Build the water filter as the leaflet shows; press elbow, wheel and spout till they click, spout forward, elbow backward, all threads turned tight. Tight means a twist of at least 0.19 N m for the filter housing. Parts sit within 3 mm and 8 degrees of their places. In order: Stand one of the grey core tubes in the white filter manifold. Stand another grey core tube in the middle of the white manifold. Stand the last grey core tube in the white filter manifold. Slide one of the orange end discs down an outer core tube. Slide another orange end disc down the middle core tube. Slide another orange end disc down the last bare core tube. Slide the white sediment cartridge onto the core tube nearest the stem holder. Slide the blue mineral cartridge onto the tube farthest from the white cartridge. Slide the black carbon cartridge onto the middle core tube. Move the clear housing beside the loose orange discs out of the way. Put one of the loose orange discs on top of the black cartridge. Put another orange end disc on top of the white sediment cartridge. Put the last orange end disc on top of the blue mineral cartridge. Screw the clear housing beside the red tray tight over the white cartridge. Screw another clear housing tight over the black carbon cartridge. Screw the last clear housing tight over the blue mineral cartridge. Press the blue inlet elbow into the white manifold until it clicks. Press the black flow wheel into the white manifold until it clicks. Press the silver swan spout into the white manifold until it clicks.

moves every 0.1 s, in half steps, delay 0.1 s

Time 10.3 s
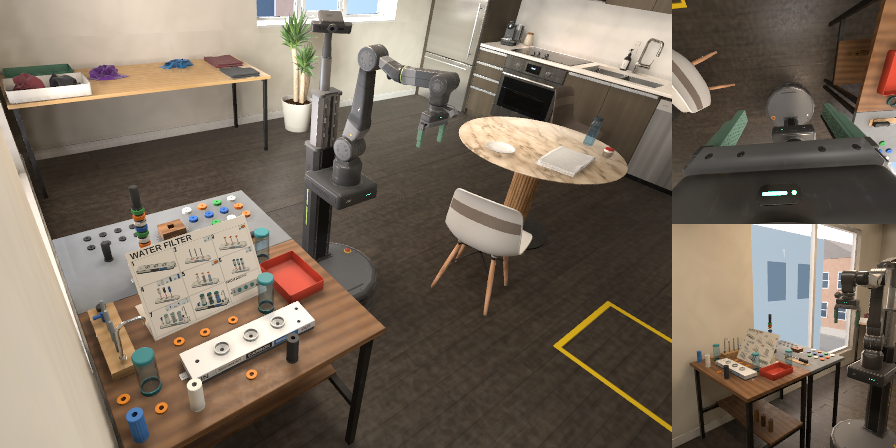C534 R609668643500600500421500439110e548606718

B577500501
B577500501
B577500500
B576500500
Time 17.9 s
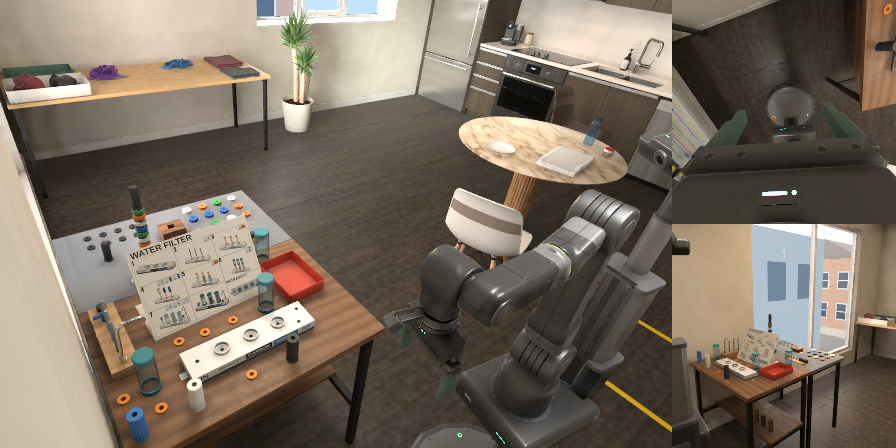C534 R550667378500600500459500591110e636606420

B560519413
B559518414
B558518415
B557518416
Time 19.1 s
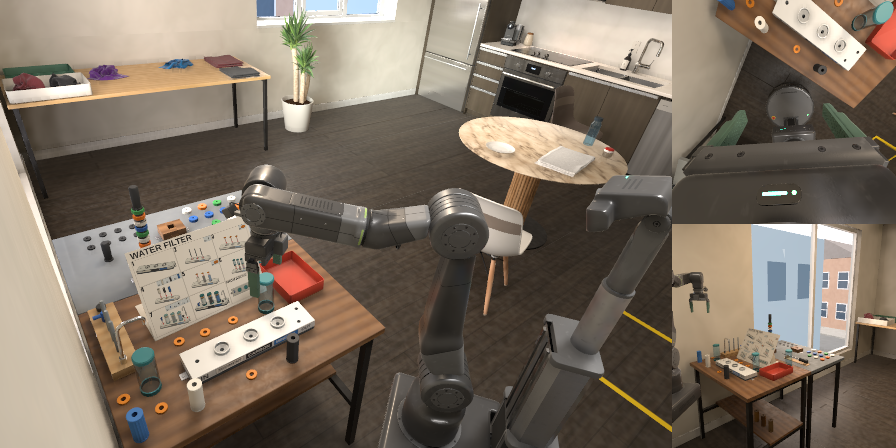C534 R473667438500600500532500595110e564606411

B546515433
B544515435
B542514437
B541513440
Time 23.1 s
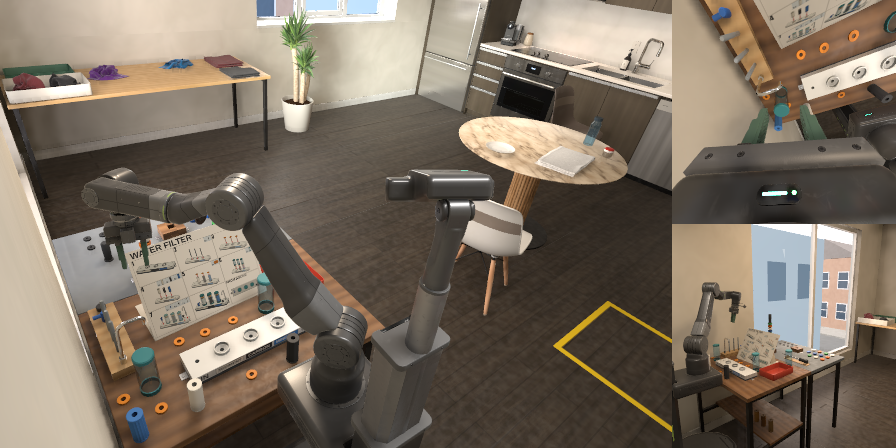C534 R376705478509598480593499535038e456628452

R417590455494508501500
R441590467494506501500
R466582481
R487558491
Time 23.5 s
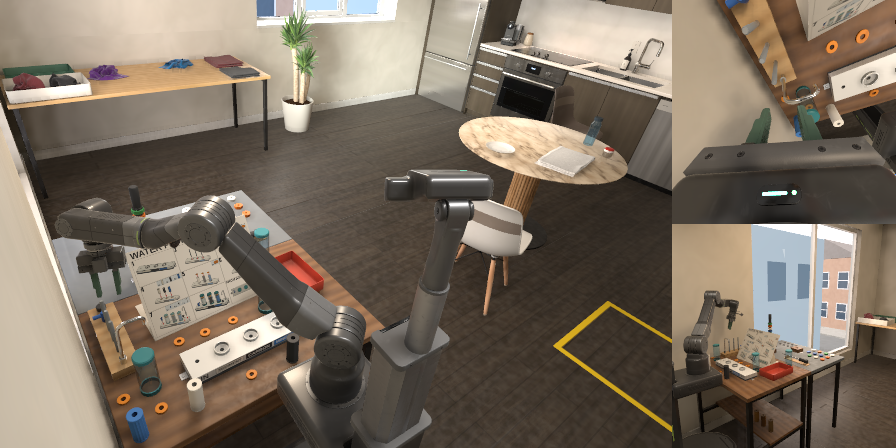C534 R360725469509597476595499531038e440643451

R499534498501502502497
R503514501
R503506501500500500500
hold
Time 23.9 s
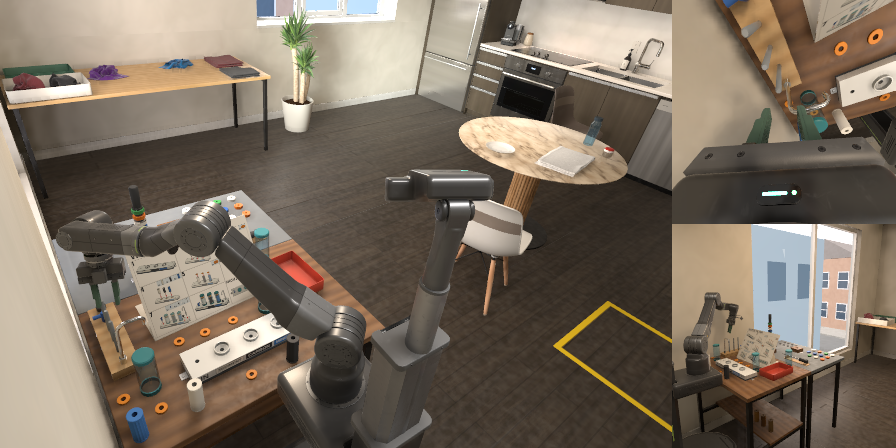C534 R359732469508597476595500530035e438647451

hold
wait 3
R504496500
hold
R504496500
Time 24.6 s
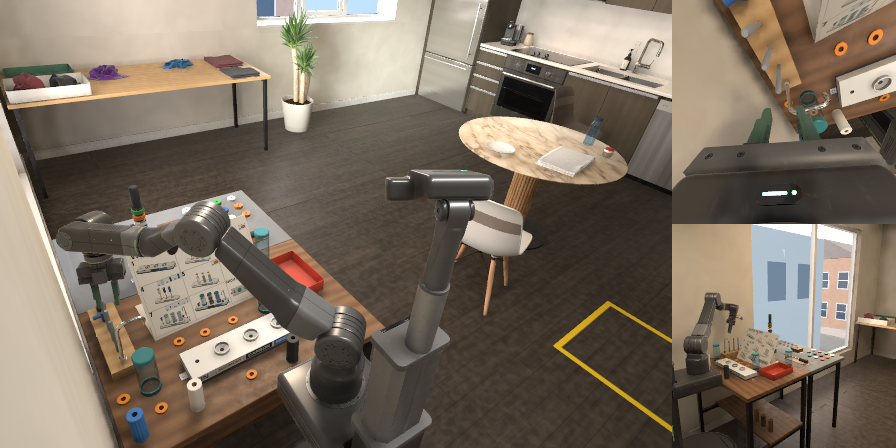C534 R359732469508597476595500530035e437647451

hold
hold
R504490498
R503486496
R499500494
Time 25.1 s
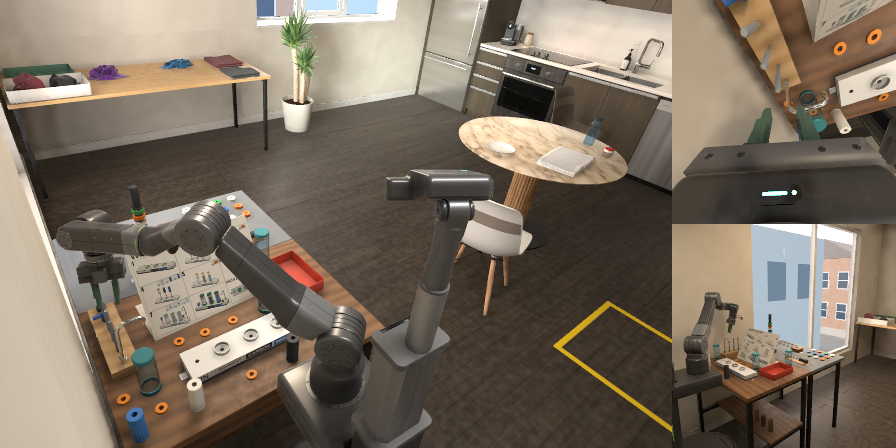C534 R359731469508597476595500530035e438647451

R495526489
R494546488
R497554490
R502542495
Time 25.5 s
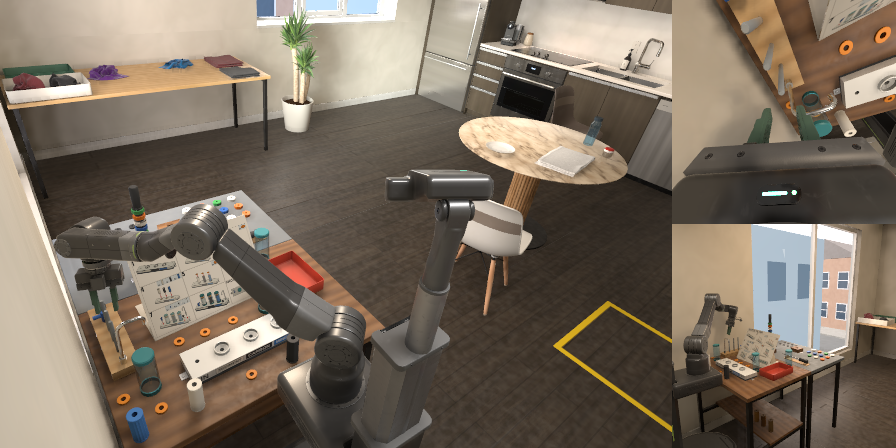C534 R358737467508597476595500530035e436649450

R503524496
R502510499
hold
R503500501
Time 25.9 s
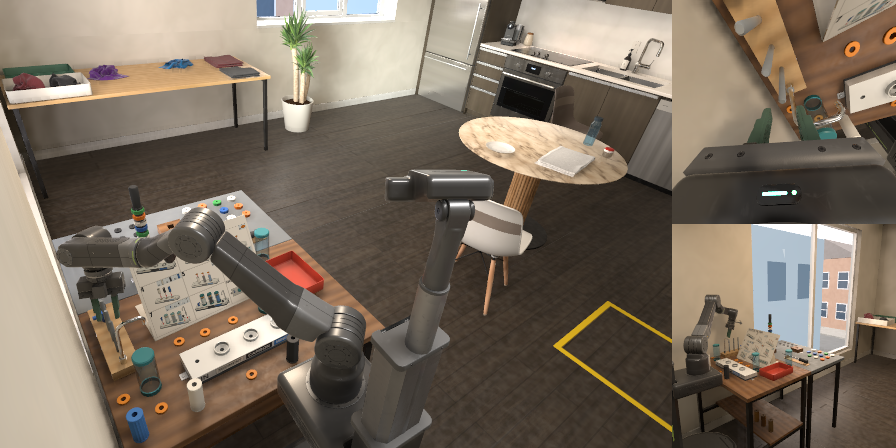C534 R357743466508597476595500530035e434651450

hold
hold
hold
R501514497
R501532497500500500495
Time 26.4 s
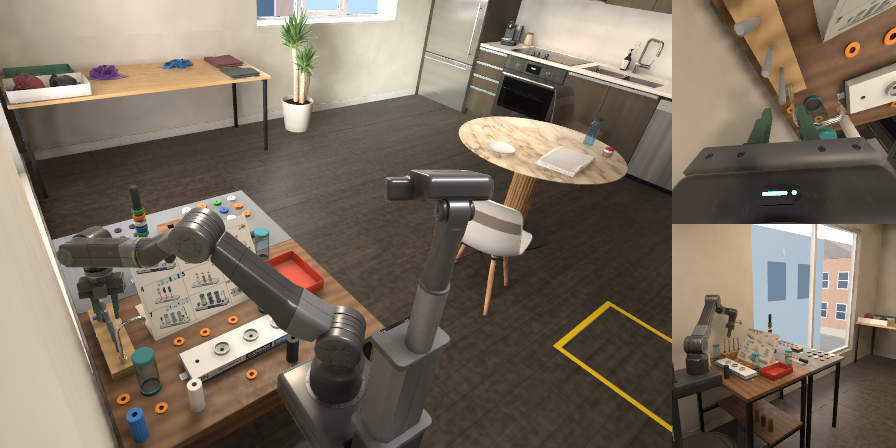C534 R357743466508597476595500530035e434651450

R503548496
R504554498500500500492
R502546499
R502530499
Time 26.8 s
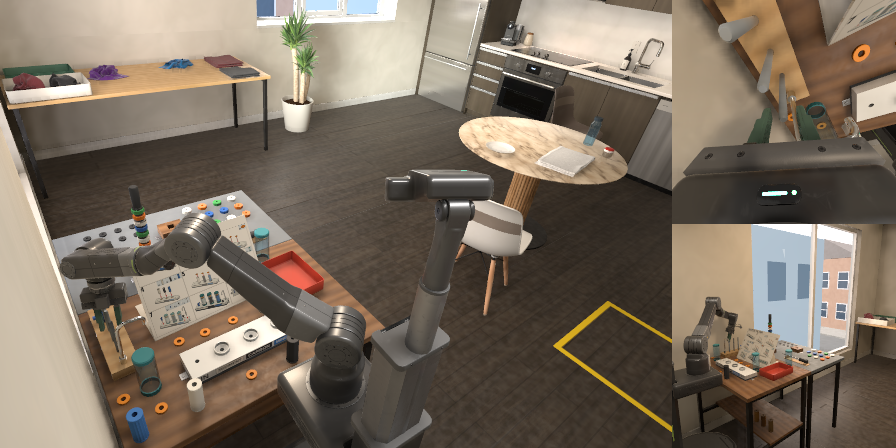C534 R357754466509597475595499530028e431656450

R503512501
hold
hold
R504498498500500500473
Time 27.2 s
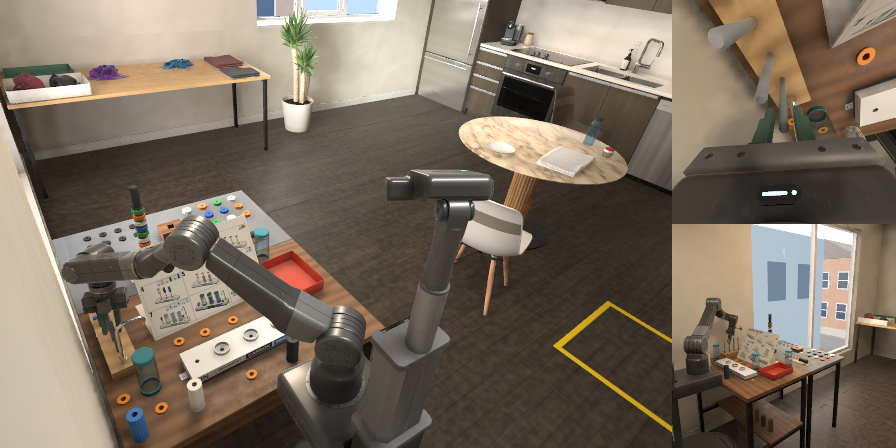C534 R357757466508597476595500530027e430658451

hold
hold
hold
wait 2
R502480499
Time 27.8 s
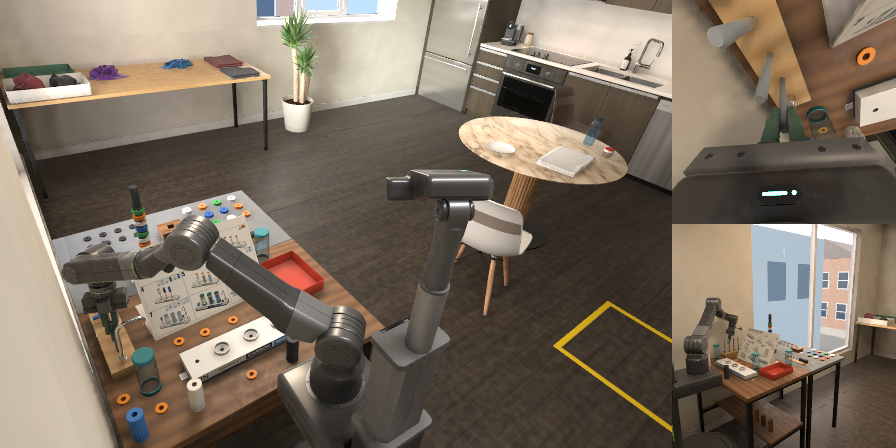C534 R357757466508597476595500530011e430657451

R502460499
R502436499
R511422504
R548428525
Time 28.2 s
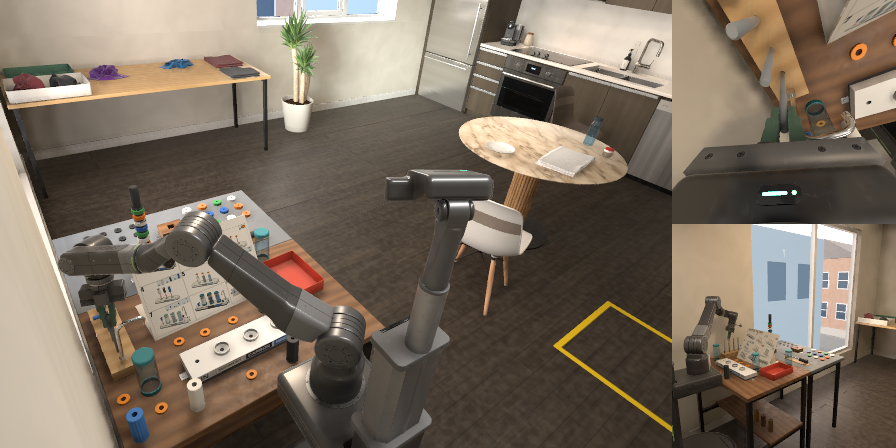C534 R357747466508597476595500530011e432654450

R592448548
R617468562
R625482565
R629490565500500500500
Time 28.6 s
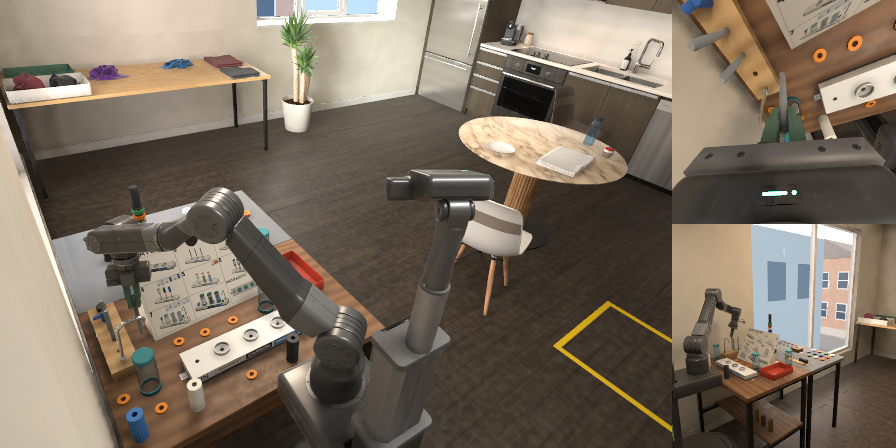C534 R377738476508597475595500530011e445640454

R630492562
R632494556
R631494550
R634494542
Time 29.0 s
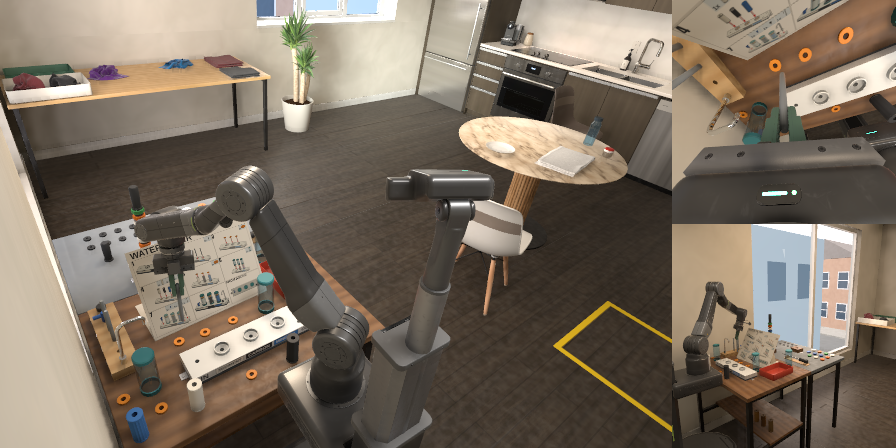C534 R404736489507597475595501530011e461627459

R635494537
R636494530
R638496524
R640496519
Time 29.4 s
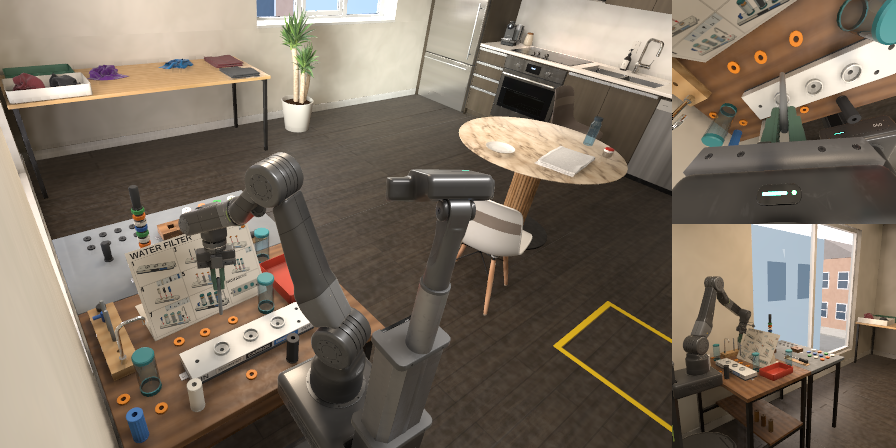C534 R433735496507597475595501530011e476618462

R640496514
R638504511
R629514511
R601532509
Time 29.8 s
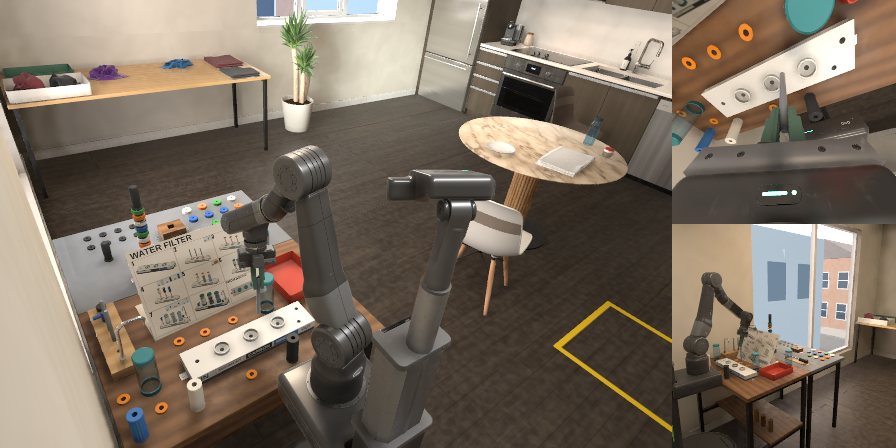C534 R463736499507597475595501530011e492612461

R570546505
R535542502
R512530501
R502516499
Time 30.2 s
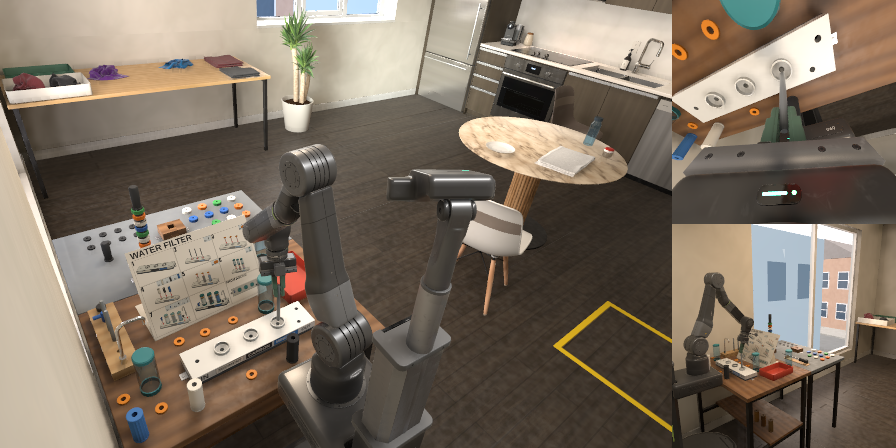C534 R475744501508597475595500530011e494613465

R500506500
hold
R500500500
hold
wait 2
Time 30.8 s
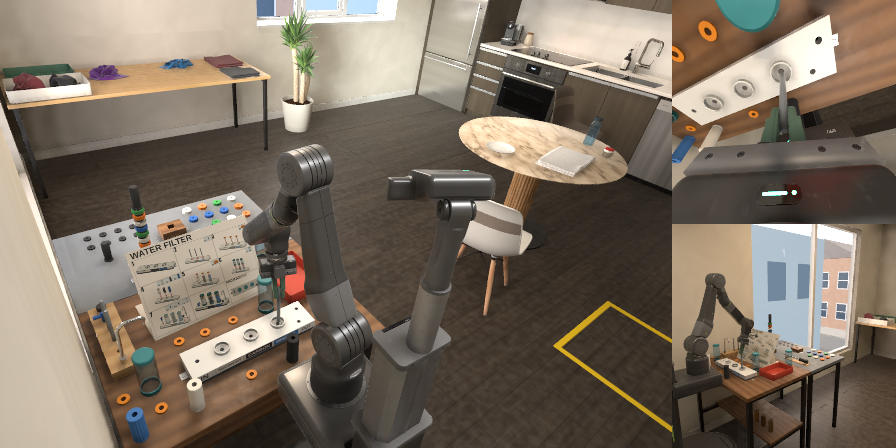C534 R475746501508597475595500530011e493614466

hold
R501500497
hold
R498500496
R499500498
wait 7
R502502499
R500506500
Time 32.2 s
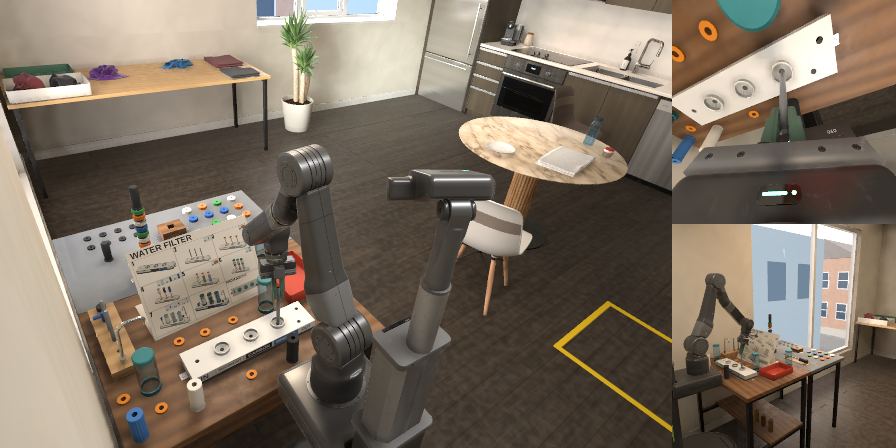C534 R475746501508597475595500530011e493614466

R500508500
R499508498
R501510497
R502510499
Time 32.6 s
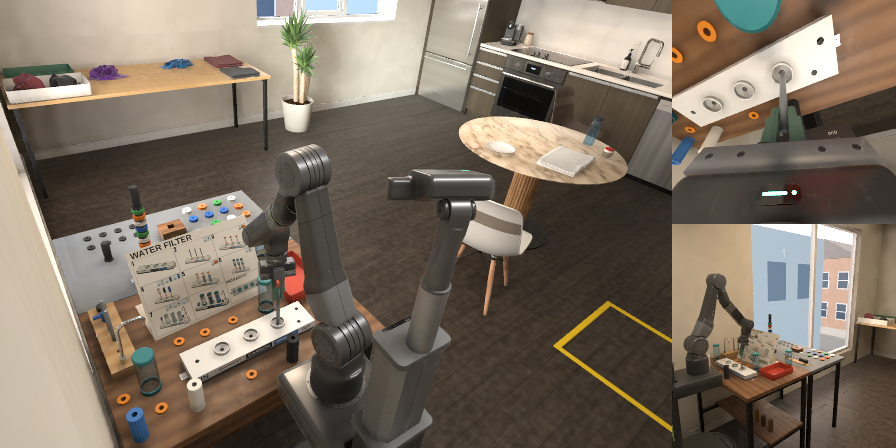C534 R475748501508597475595500530011e492614468

R502510499
R502510499
R501510497
R501510497
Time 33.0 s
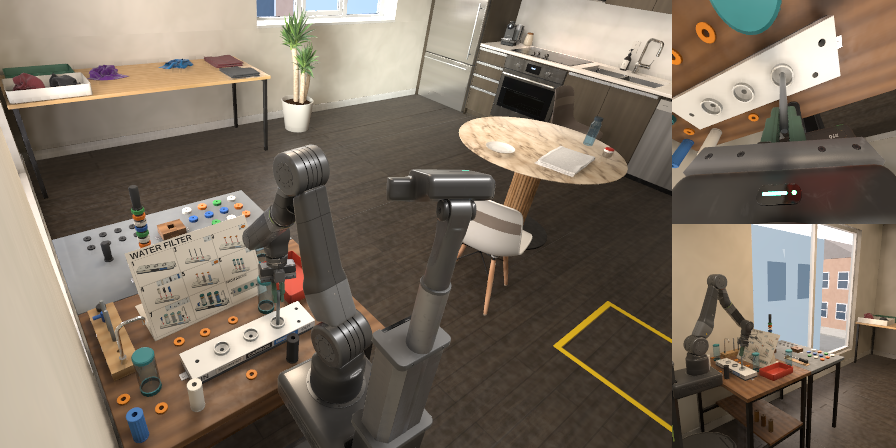C534 R475750501507597476595500530011e490615469

R501510497
R502510499
R502510499
R502510499
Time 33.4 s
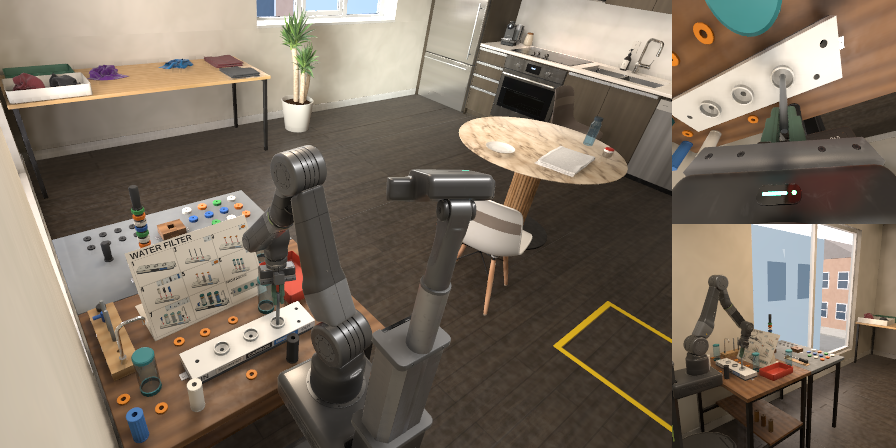C534 R475752501507597476595500530011e489616471

R503510496
R503510496
R501508497
hold
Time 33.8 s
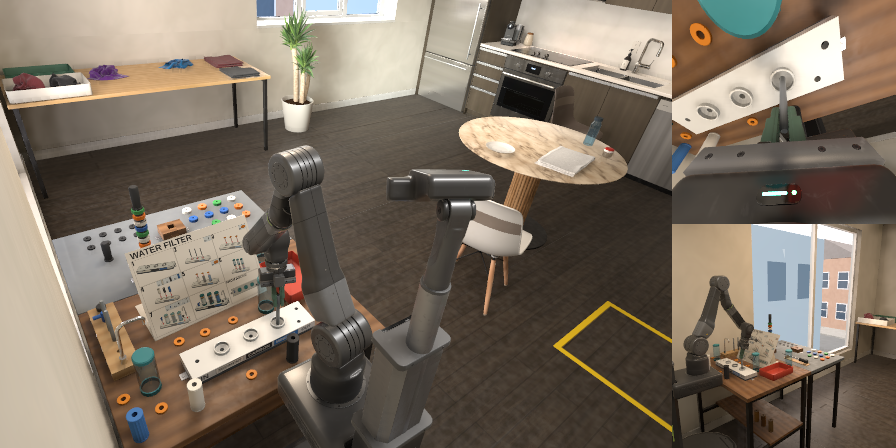C534 R475755501507597476595500530011e488617472

hold
hold
R504500498500500500519
hold
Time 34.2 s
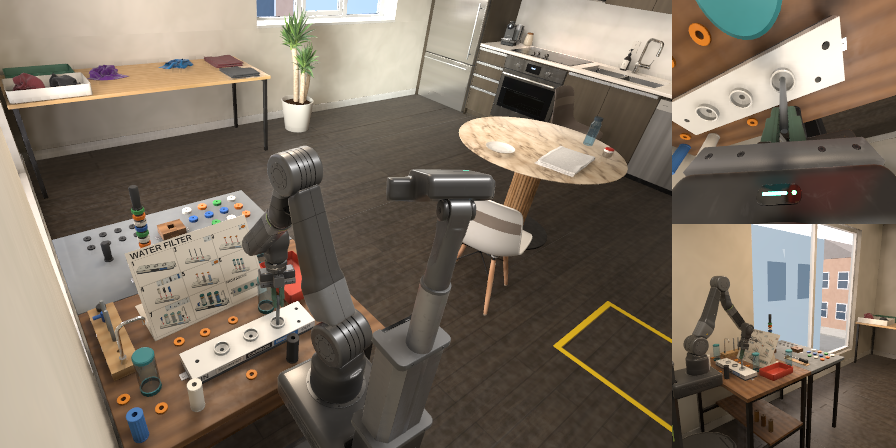C534 R475755501508597476595500530011e487618473

hold
hold
R502498499499500498500
hold
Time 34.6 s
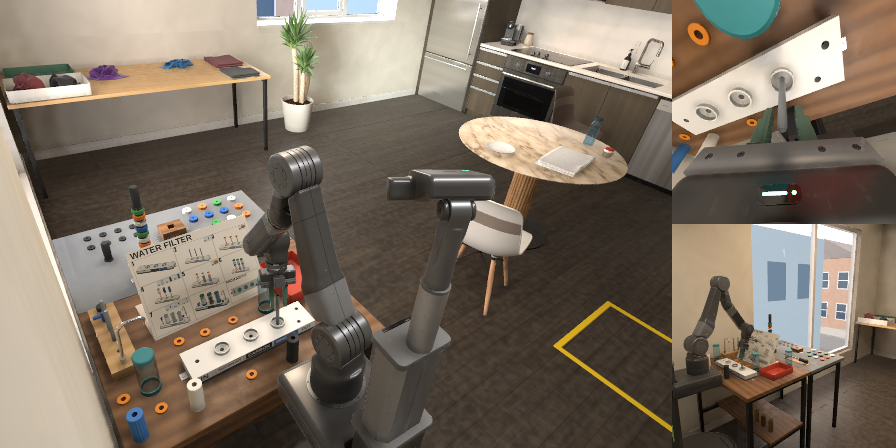C534 R475755501508597476595500530030e487618473

R499492498
R499476498
R502454499
R502428499
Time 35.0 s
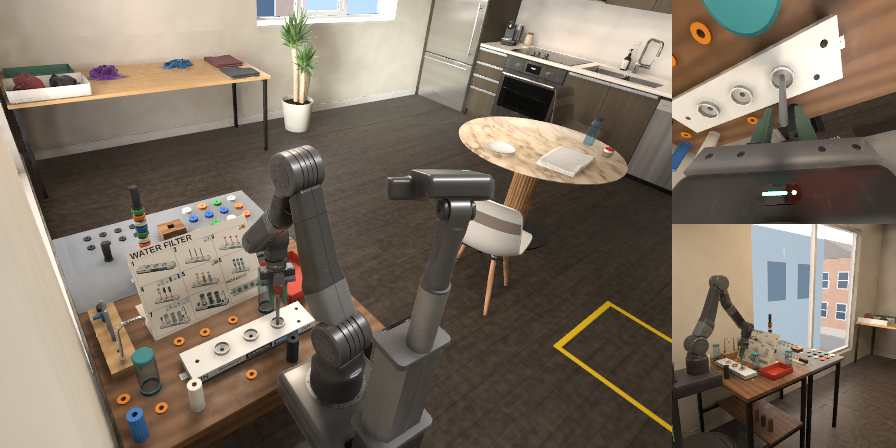C534 R475752501508597475595500530030e488617471

R474420493
R417434482500502500500
R372456473500506500503
R352472470498506501500
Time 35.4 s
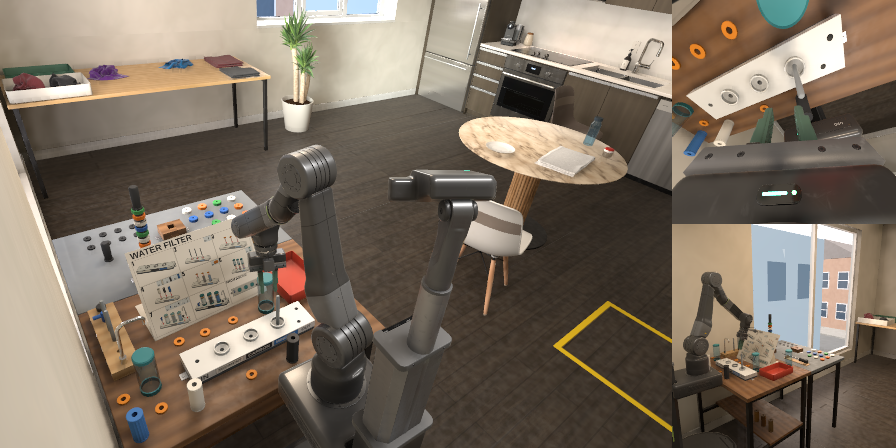C534 R463737498508597476596500529030e494612461

R350484469498506501500
R350492469498506501500
R352496470498506501500
R359496470499506503500
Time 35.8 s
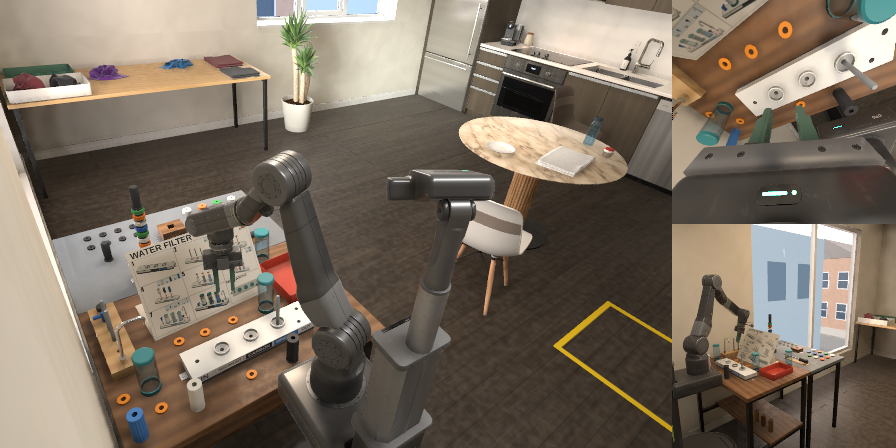C534 R431734492507597475597499525033e481616459

R364496470501506502500
R367496471501506502500
R367498471499506503500
R367496473499506503500
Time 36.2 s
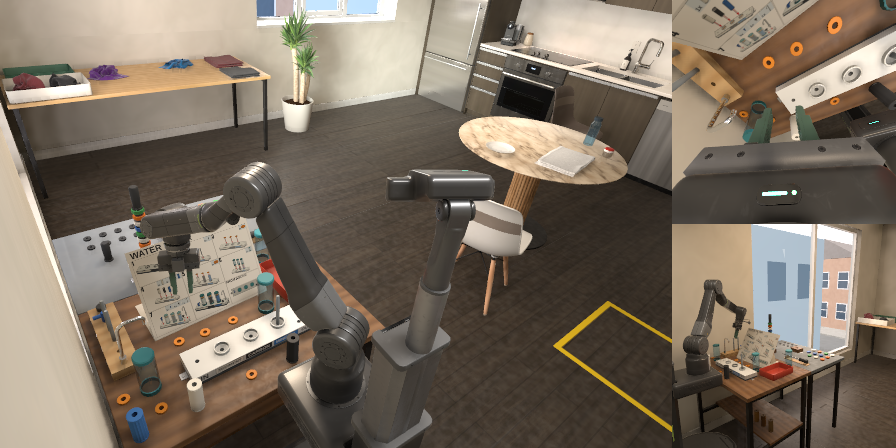C534 R402733486506597475598499521033e465624458

R369498472498506501503
R369500472498506501500
R369506472501506502500
R372512473501506502500
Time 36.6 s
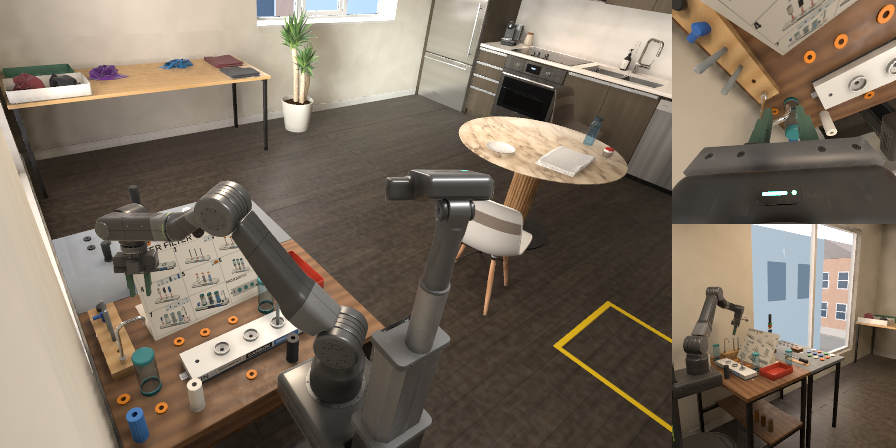C534 R373732480505597474599499517033e448636457

R387524477499506503500
R415540483
R448544490
R478536496
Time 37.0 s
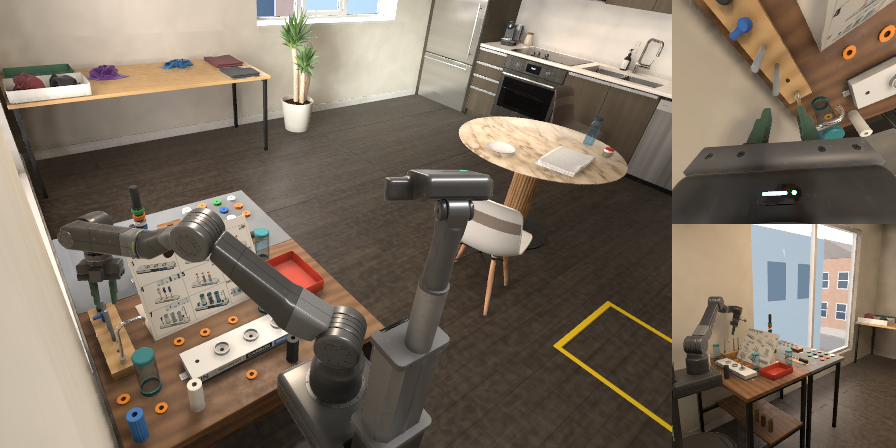C534 R351739476504597474599499514036e433655455

R496522500
R503510501
hold
hold
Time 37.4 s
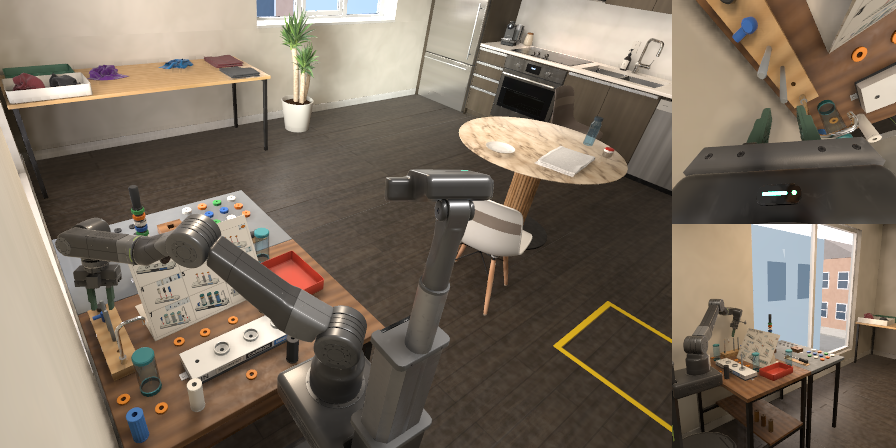C534 R349743475504597474599500514036e430660456

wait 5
R504498500
hold
hold
hold
